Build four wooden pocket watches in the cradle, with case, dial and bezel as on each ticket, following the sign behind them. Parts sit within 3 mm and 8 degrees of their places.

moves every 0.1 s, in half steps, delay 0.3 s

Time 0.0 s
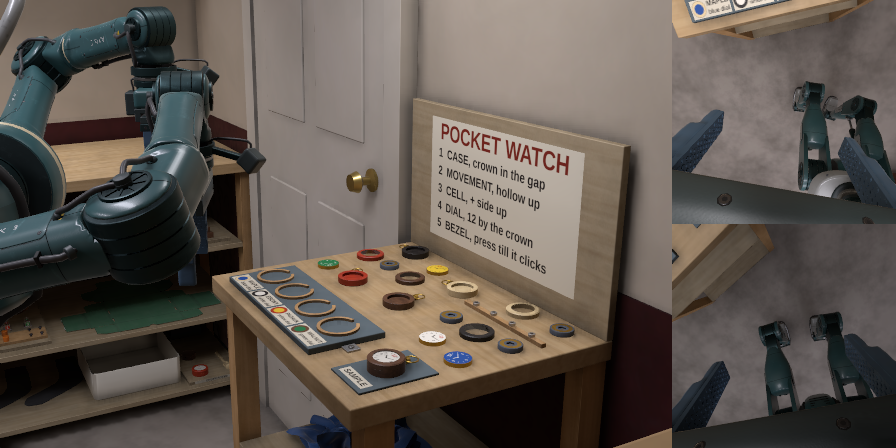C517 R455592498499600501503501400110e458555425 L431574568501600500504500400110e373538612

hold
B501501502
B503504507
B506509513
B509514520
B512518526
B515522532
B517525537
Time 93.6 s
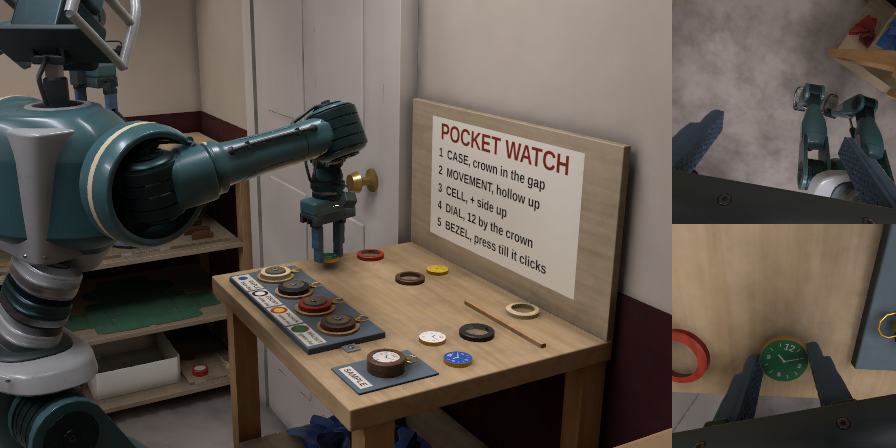C517 R496639644499600500429500430042e502560572 L377574670501600500570500429110e305538663

R510478390498430501500e520484392
R510486390497428500500
R510490390497428500500
R509494389498430501500
R508498387498428501500
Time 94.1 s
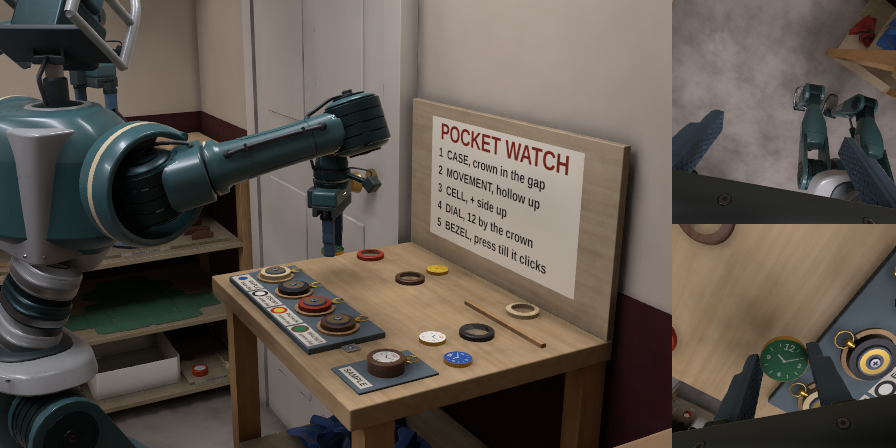C517 R499629619500600501480501402042e509554546 L377574670501600500570500429110e305538663

R509500389500428500500
R507502390499430498500
R506508394497434500500
R506510404497440500500
R505512425498454501500
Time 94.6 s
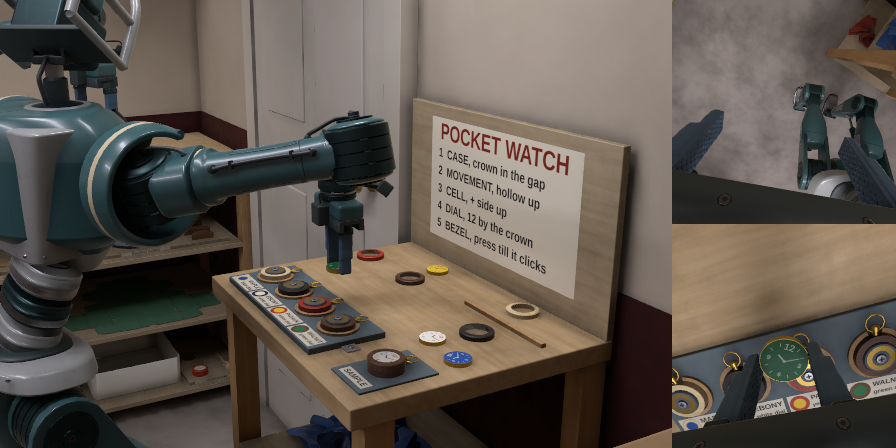C517 R502627589500600501546501411042e509559514 L377574670501600500570500429110e305538663

R503510451498468501500
R502506477497484500500
R501502494
R500502500
R500502500500500500500
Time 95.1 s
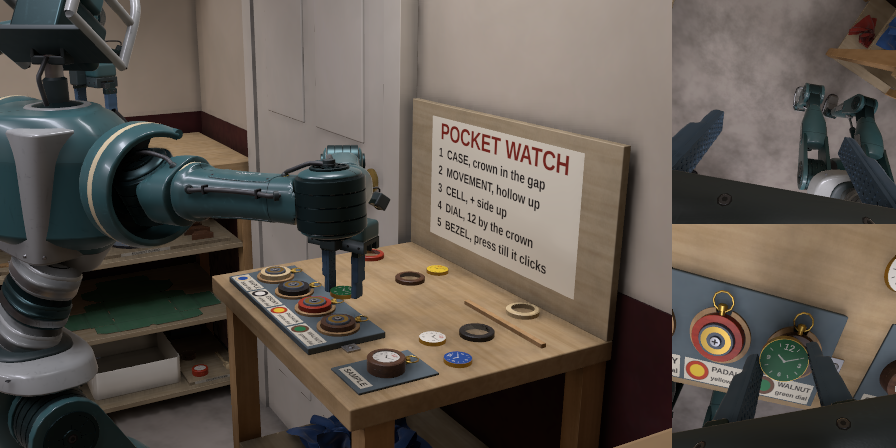C517 R503629566499600501583501444042e499569490 L377574670501600500570500429110e305538663

R499502498
R495504491
R489510483500498500500
R487516482
R491522486
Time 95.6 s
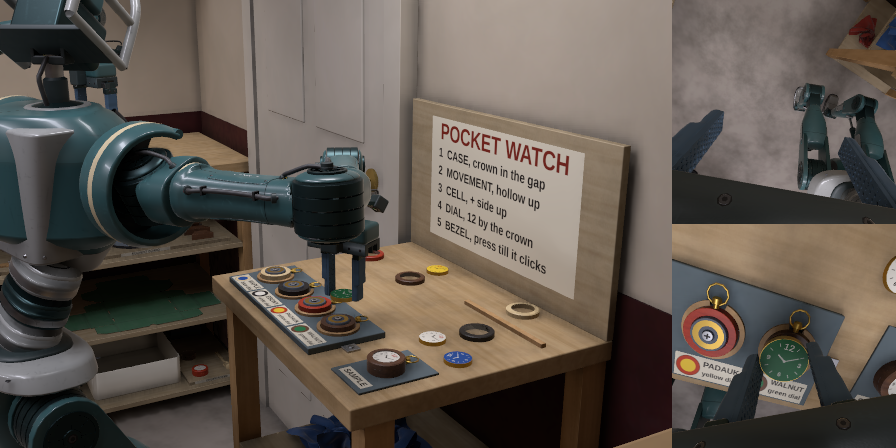C517 R503630565500600500584500446042e498569489 L377574670501600500570500429110e305538663

R496524493
R499522498
R500518500
R500514500
R500510500
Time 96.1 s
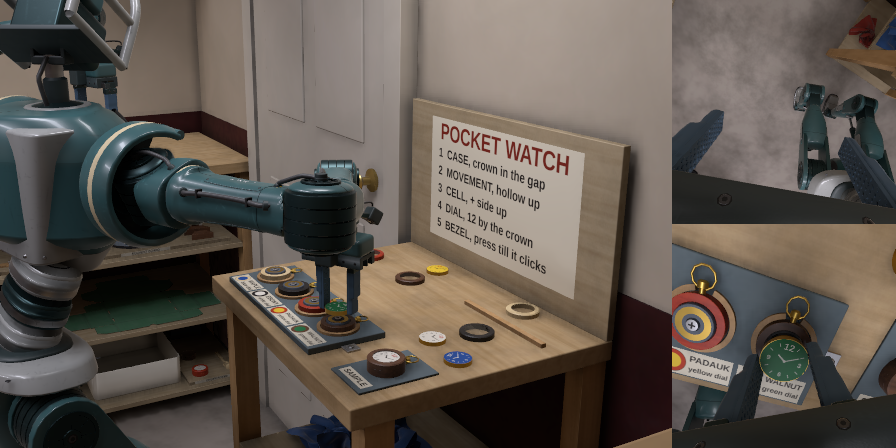C517 R501634561500600500585500447042e496572486 L377574670501600500570500429110e305538663

R500508500
hold
hold
R500500500500500500510
R500500500500500500509
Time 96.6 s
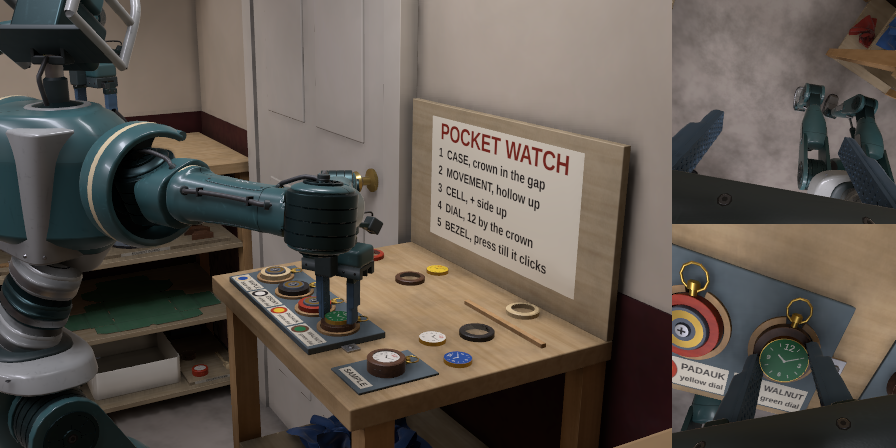C517 R501638561500600500585500447042e497572487 L377574670501600500570500429110e305538663

hold
hold
R500498500
R500486500
R506476501500502500500
R535472495500518500503
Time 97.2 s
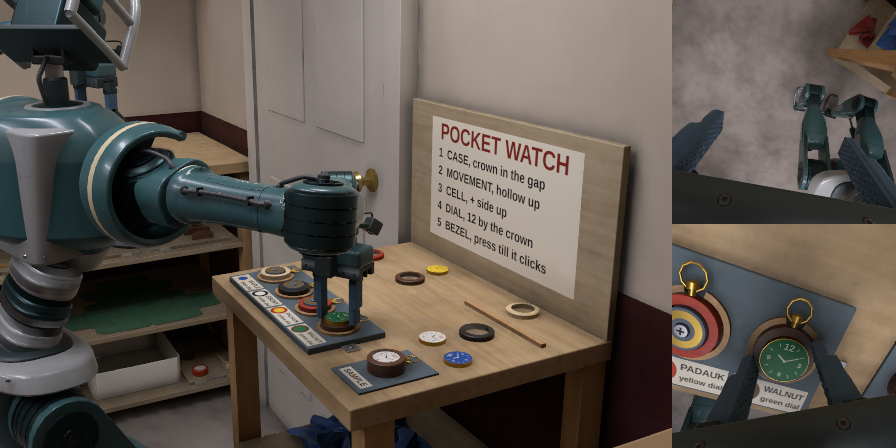C517 R501638561500600500585500447051e497572487 L377574670501600500570500429110e305538663

R567474486500536500500
R596484480501556502500
R614496478500570500500
R611506478500570500500e511488517
R603512480499564498500e515484524
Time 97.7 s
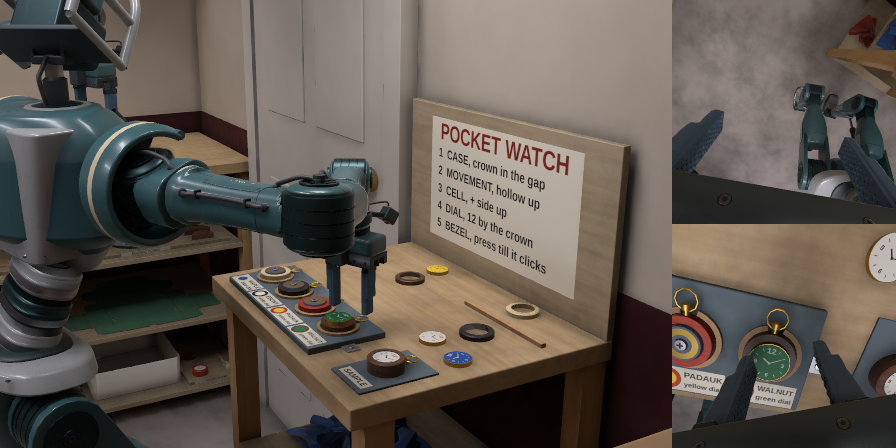C517 R511632559499600500573500431054e496572486 L377574670501600500570500429110e305538663

R578516484499550498500e514488520
R551518489500534497500
R525512495500516497500
hold
R500500500500500500500
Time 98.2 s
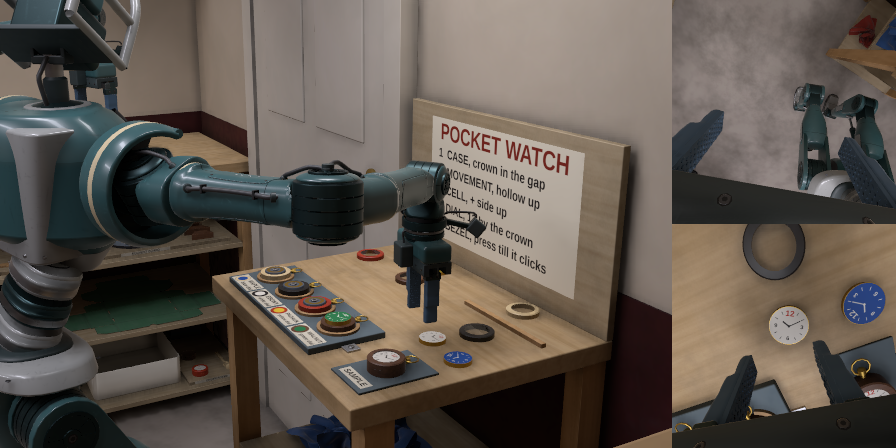C517 R538634554499600500524500403054e499569491 L377574670501600500570500429110e305538663

R500500500
hold
R500504500
R500518500
R500532500
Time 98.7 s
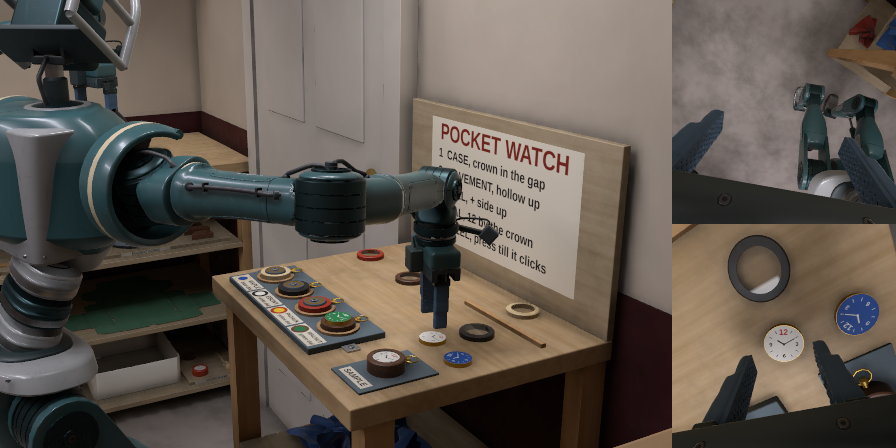C517 R540635554500600500520500402054e500569491 L377574670501600500570500429110e305538663

R500536500
R500534500
R500522500
R500510500500500500477
R500504500
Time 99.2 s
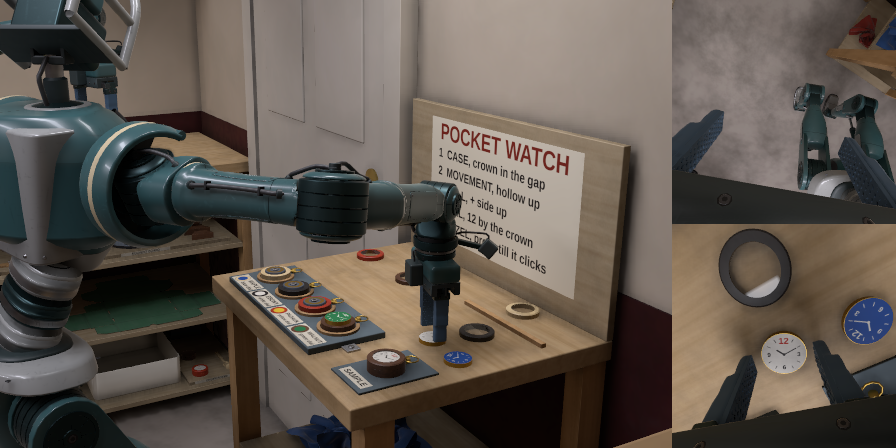C517 R540643554500600500520500402054e500570492 L377574670501600500570500429110e305538663

hold
hold
R500498500
R500488500
R497474503
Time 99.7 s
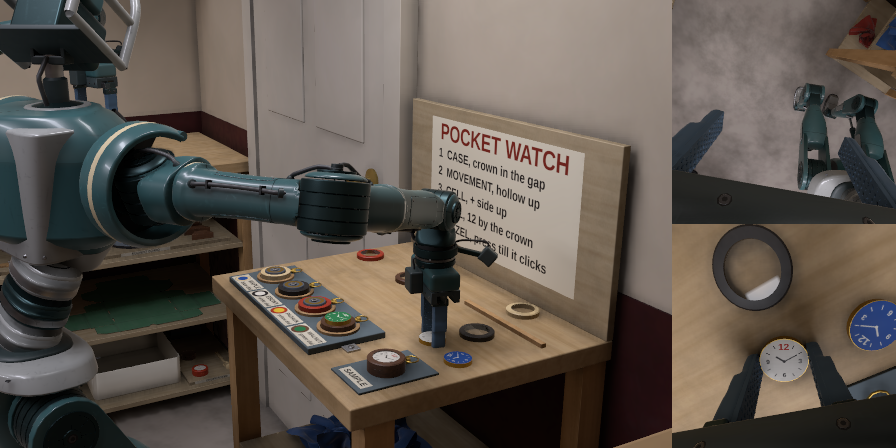C517 R540644554500600500520500402043e501570492 L377574670501600500570500429110e305538663

R486456514500496500500
R467442530500490500500
R444444552500484500500
R425456570500480500500
R416470580500480500500
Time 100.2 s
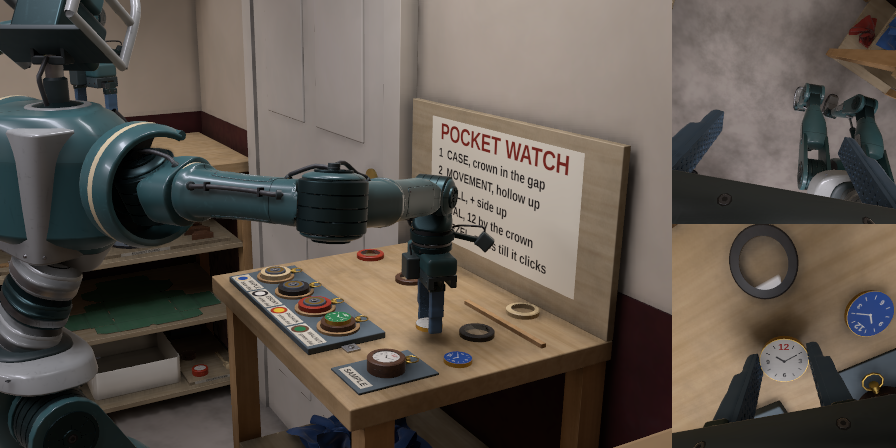C517 R536635557500600500523500403042e500569492 L377574670501600500570500429110e305538663

R413480583500480500500
R412488581500478503500
R410492583500478503500
R410496583501480502500e525470583
R410500583501480502500e521470591
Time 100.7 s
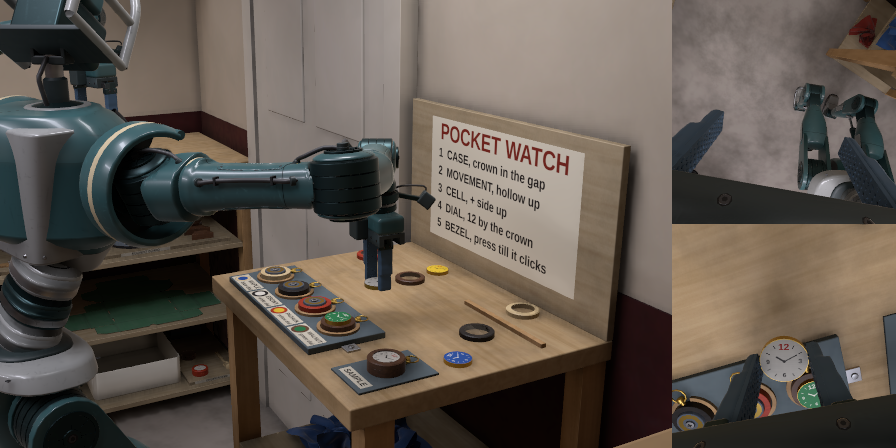C517 R513627578500600500542500409042e506564504 L377574670501600500570500429110e305538663

R418504576500480500500e517478592
R425508570500482500500e511486592
R444510554503486500500e505492569
R463512536501492502500e501496548
R483508517501496502500
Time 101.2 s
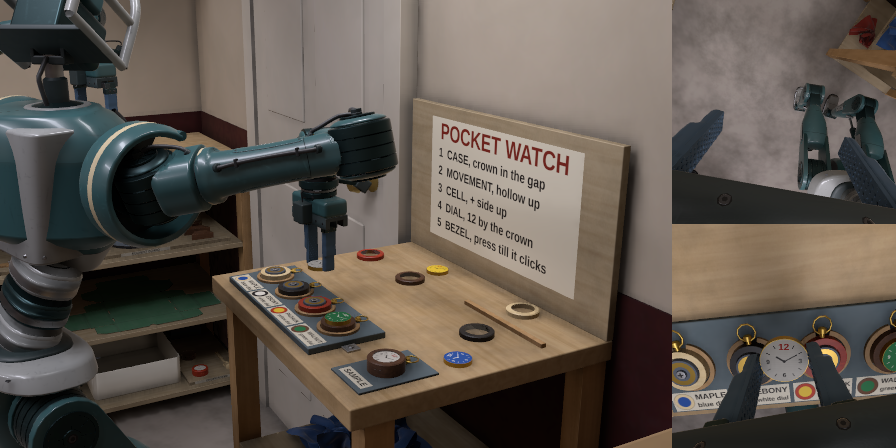C517 R491627598500600499557499418042e511558524 L377574670501600500570500429110e305538663

hold
hold
hold
hold
R492504494
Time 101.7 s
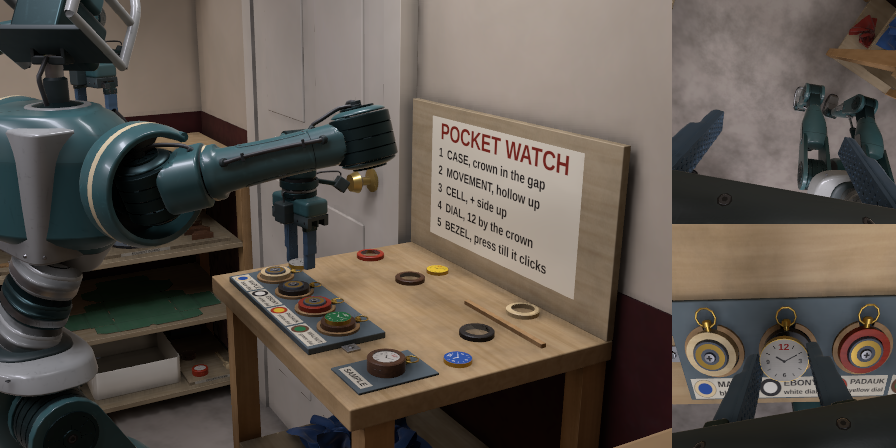C517 R484629604499600500562501421042e511557535 L377574670501600500570500429110e305538663

R485510489
R485518489500498500500
R488524492
R493526495
R497524497
R500518500
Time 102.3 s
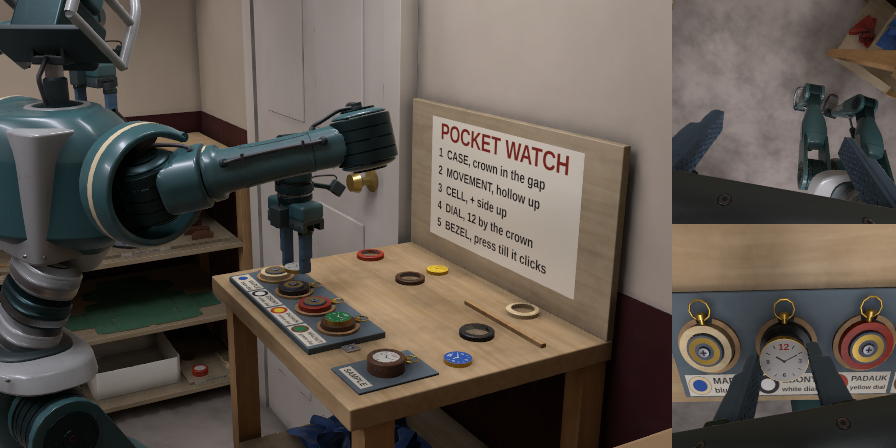C517 R481631602499600500562501422042e511558535 L377574670501600500570500429110e305538663

R500514500
R500510500
R500508500
hold
hold
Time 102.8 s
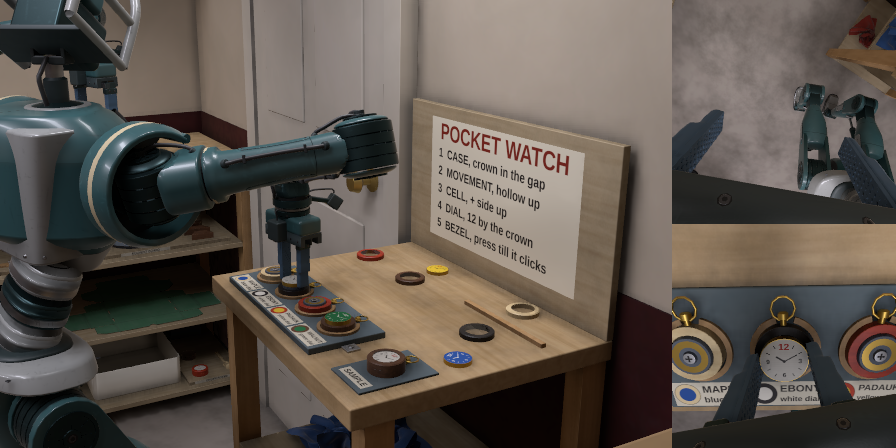C517 R481637602499600500562501422042e512560536 L377574670501600500570500429110e305538663

R500500500500500500510
hold
hold
hold
hold
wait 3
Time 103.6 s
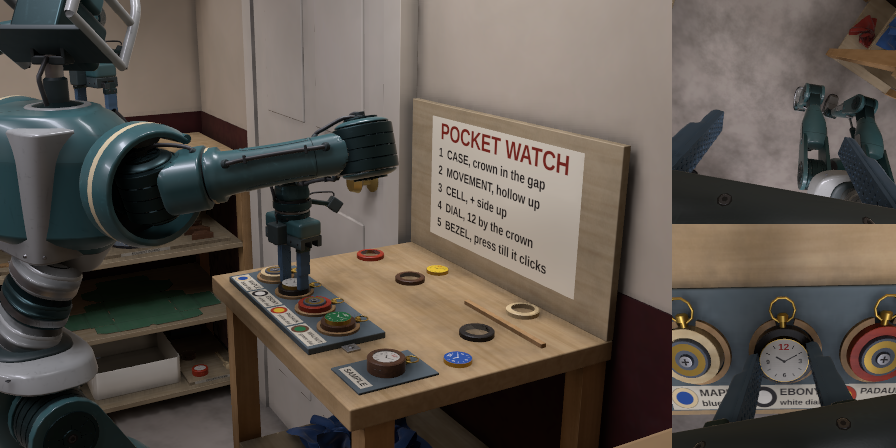C517 R481638602499600500562501422045e512561536 L377574670501600500570500429110e305538663

R500498500
R500488500
R505476503
R533474514500502497500
R563478529502506496500
R586486541505508496500e498492507
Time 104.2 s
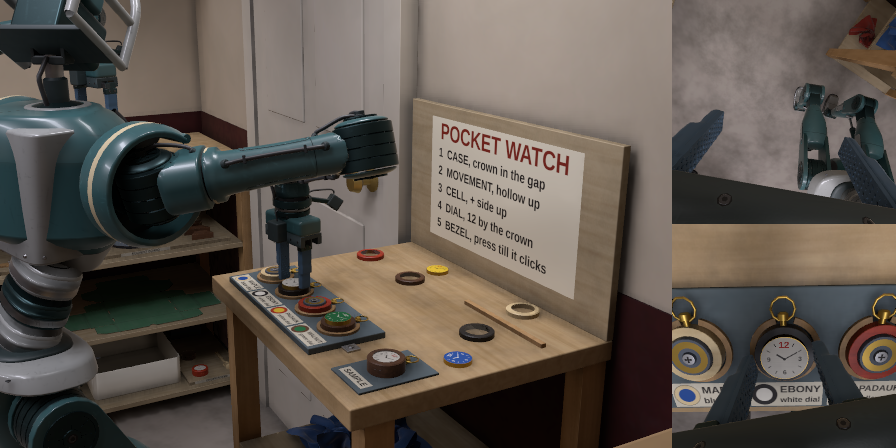C517 R481636602499600500562501422052e512560536 L377574670501600500570500429110e305538663

R602492548503508495500
R609494550505508493500
R610496551505510493500
R613500552504510492500
R610502551504510492500
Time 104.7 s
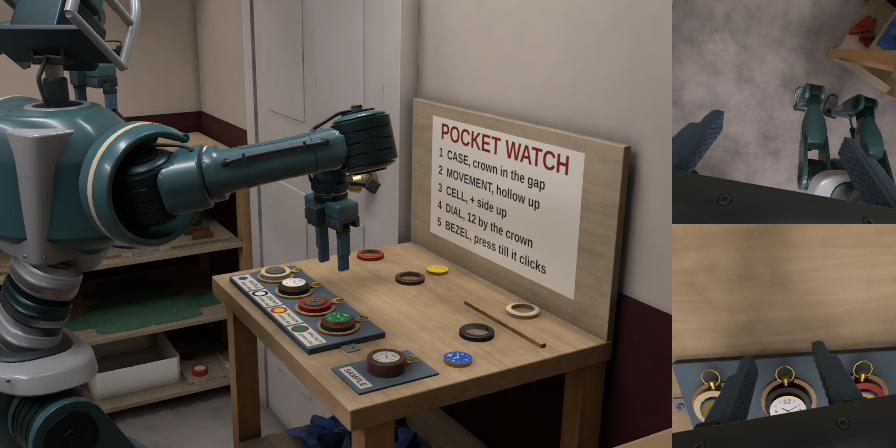C517 R505632613504600503557501418052e511559538 L377574670501600500570500429110e305538663

R609504550505510491500
R609506550505508491500
R602510548505508493500
R594512544505508493500
R571512535502506493500
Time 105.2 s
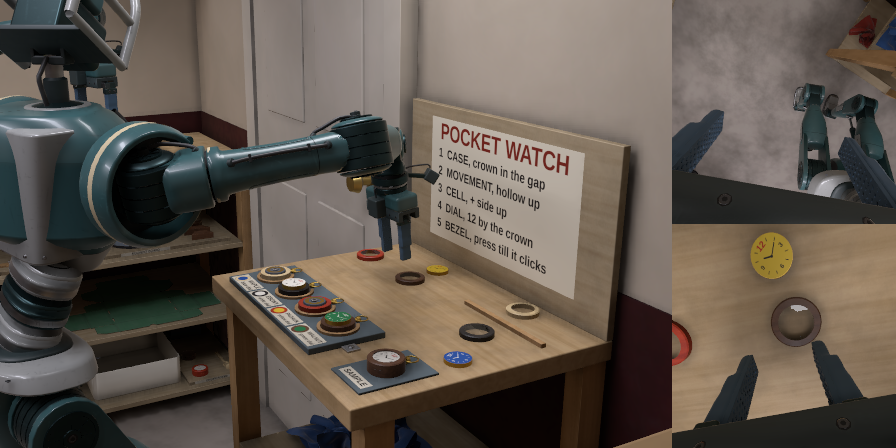C517 R535632628511599506549500413052e510564552 L377574670501600500570500429110e305538663

R549512524502504493500
R524508514
hold
hold
hold
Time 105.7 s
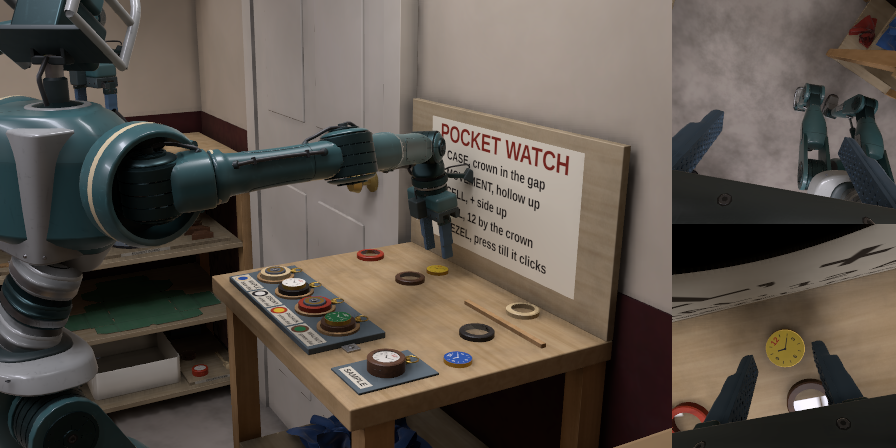C517 R552635636515598508545500410052e505570567 L377574670501600500570500429110e305538663

R500518500
R500536500
R500540500
R500532500
R499522498
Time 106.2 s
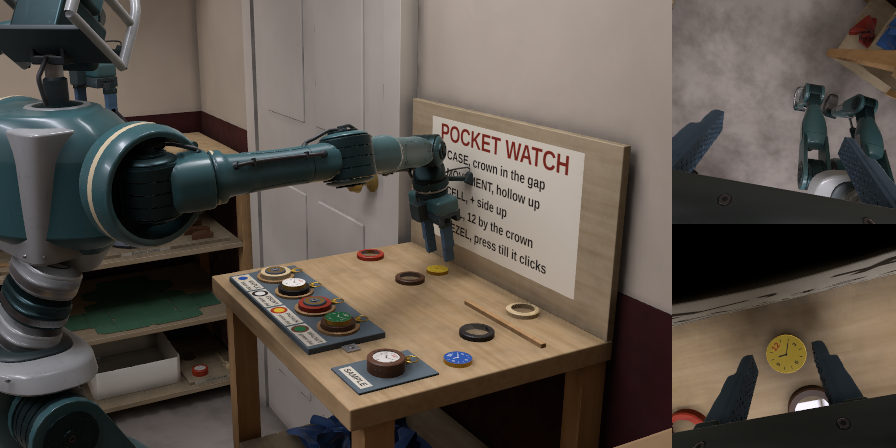C517 R552638636516598508545500410052e505571567 L377574670501600500570500429110e305538663

R500512500500500500479
hold
R498502501
hold
R500498500
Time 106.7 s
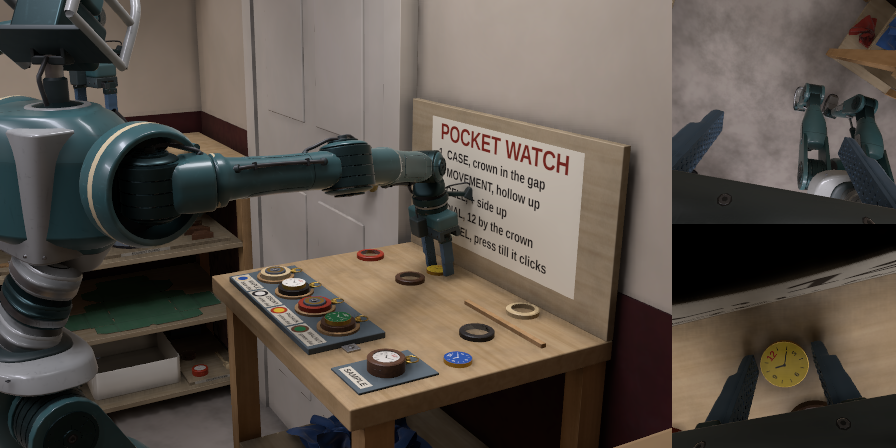C517 R552644636516598508545500410046e505575568 L377574670501600500570500429110e305538663

R500488500
R497472497500502500500
R482454484500508500500e513458466
R466442468500514500500e520444442
R445448447501520502500e523446418
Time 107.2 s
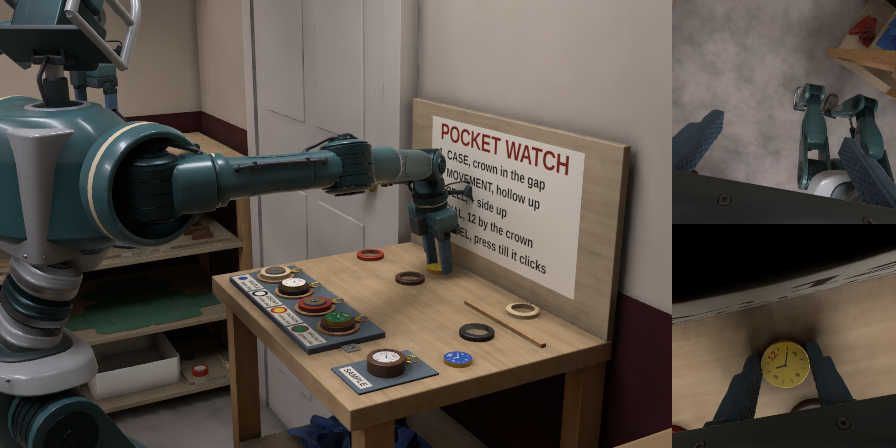C517 R552642636516598508544500410043e505575568 L377574670501600500570500429110e305538663

R430462431500526503500e519452407
R419472422498530501500
R410478416498530501500
R406486412498532501500
R406490412498532501500
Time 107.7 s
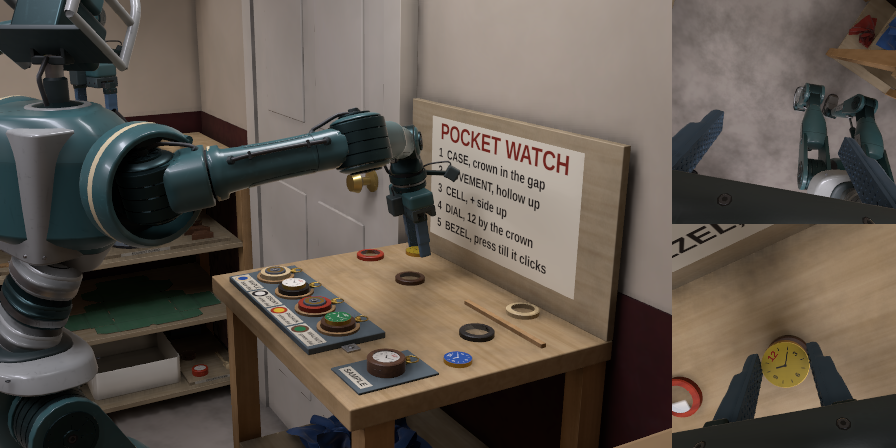C517 R539630623517598506528501404043e510562550 L377574670501600500570500429110e305538663

R406496412498532501500e493488423
R405500410498532501500
R408504415498532501500
R418508420498530501500
R435512437498522501500
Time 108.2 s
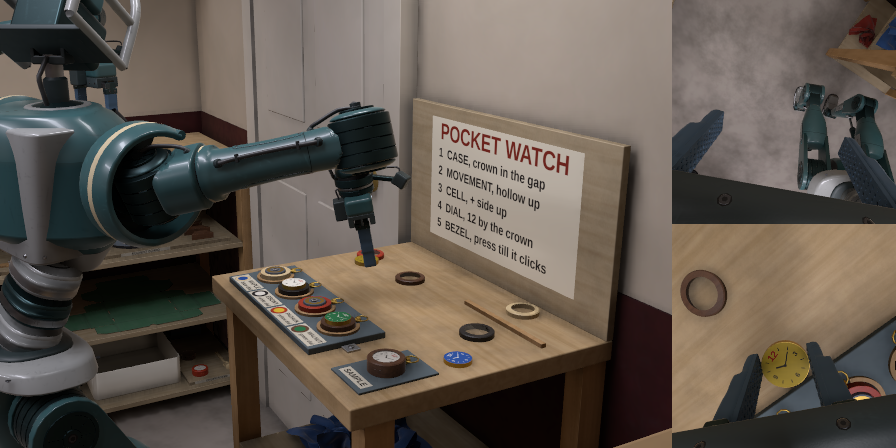C517 R513627598518598500498501400043e510556526 L377574670501600500570500429110e305538663

R453512456498516501500
R474508475498510501500e497502487
R491504492e499496496
Re500496500
hold
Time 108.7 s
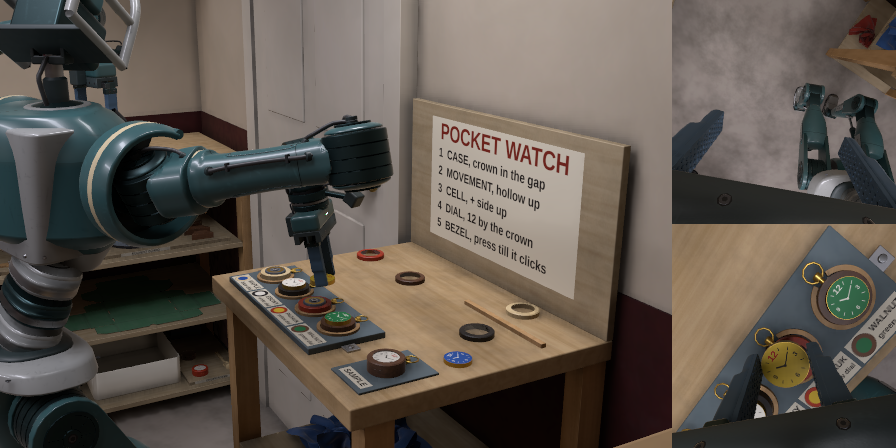C517 R495629581516599496477500403043e508559513 L377574670501600500570500429110e305538663

hold
R496504501
R490508503
R487514503
R490520503
R496524501
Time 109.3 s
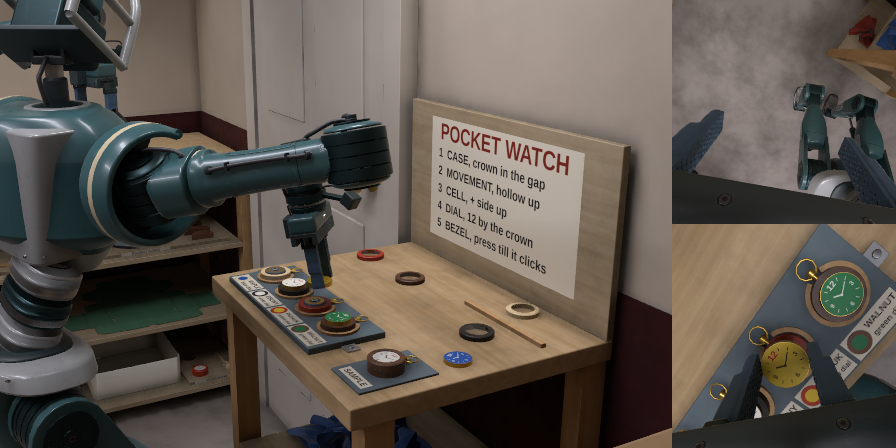C517 R494629580516599496476500403043e508558513 L377574670501600500570500429110e305538663

R497524500
R500522500
R500516500
R500510500
R500508500
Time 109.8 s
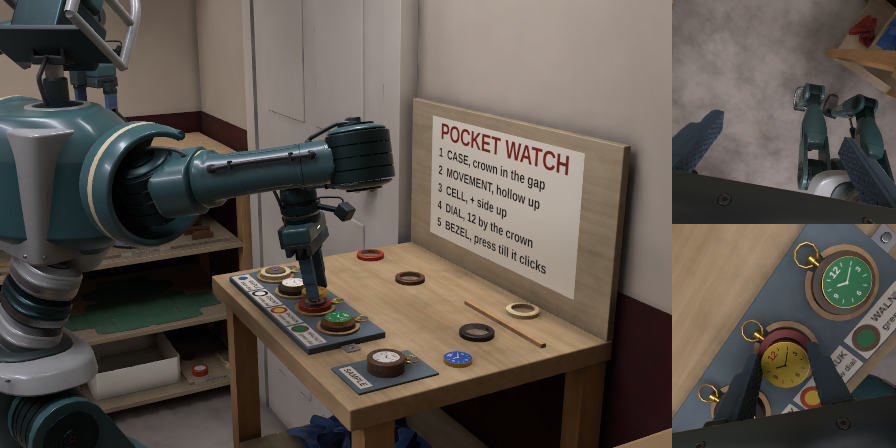C517 R492635581516599496476500403043e509560516 L377574670501600500570500429110e305538663

hold
hold
R500500500500500500510
R500500500500500500509
hold
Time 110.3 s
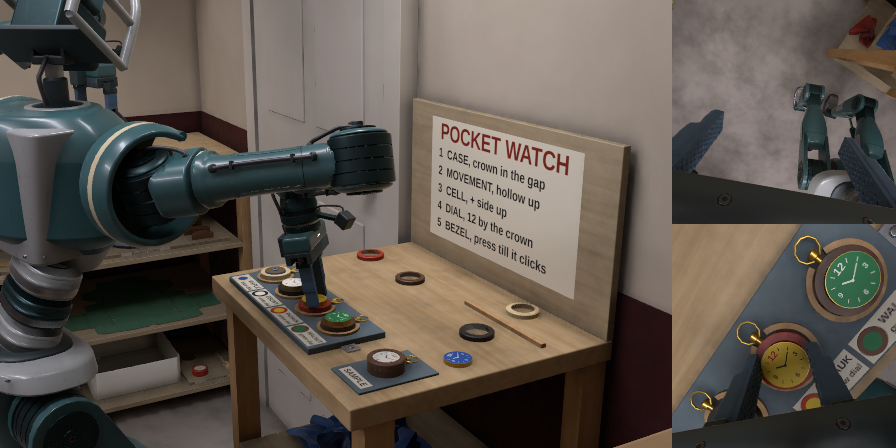C517 R492638581516599496476499403043e510561516 L377574670501600500570500429110e305538663

hold
hold
R500490500
R500478500
R517474486501496502503
R540478464501492504500
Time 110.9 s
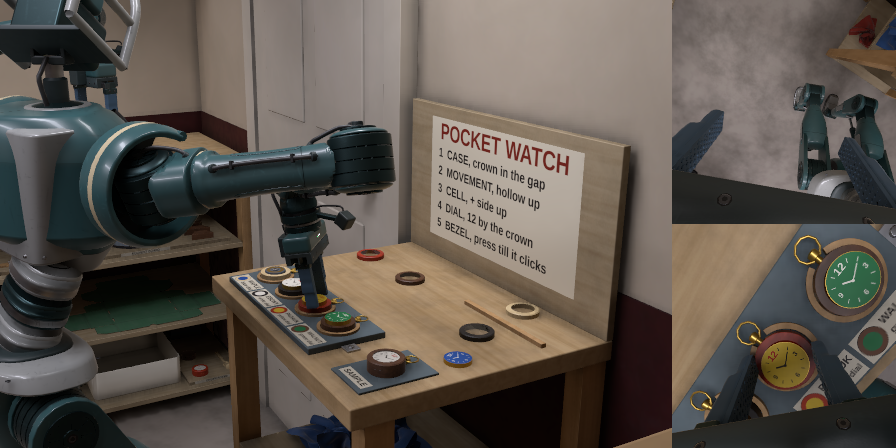C517 R492638581516599495476499403052e510561516 L377574670501600500570500429110e305538663

R562484446501486504500
R576490435502482506500
R583494428501482507500
R583498428499480508500
R583500428498480507500
